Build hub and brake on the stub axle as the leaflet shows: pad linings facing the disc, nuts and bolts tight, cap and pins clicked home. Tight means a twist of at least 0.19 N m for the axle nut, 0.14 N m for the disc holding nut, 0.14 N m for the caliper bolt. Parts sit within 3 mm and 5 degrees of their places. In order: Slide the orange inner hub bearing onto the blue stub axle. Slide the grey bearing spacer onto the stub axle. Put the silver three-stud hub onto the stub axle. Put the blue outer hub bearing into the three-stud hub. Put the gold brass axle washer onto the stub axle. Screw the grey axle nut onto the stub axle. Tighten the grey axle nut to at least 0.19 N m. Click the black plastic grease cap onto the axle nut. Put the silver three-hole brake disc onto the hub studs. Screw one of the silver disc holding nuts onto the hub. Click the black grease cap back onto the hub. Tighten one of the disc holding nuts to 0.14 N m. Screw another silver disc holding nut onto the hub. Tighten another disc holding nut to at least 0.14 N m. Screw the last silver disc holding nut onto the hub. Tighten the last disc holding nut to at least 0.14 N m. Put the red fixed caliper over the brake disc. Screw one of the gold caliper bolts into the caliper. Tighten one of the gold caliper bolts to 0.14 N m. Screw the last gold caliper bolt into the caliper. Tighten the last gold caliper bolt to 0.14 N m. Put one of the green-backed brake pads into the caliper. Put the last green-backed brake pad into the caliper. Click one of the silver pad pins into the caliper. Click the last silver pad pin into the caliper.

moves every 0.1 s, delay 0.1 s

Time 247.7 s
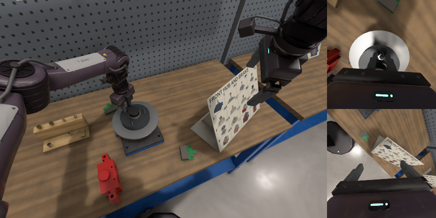C551 R558571328500596529520472594110e612509257 L454650372500600500537500593026e426556307 E500550

hold
L499499498
hold
hold
hold
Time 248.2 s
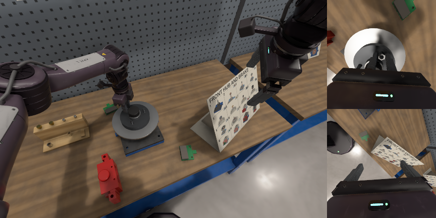C551 R558570328500596529520472594110e612509257 L454650372500600500520500598026e426556307 E500550

L499498499501500500475
hold
hold
hold
hold
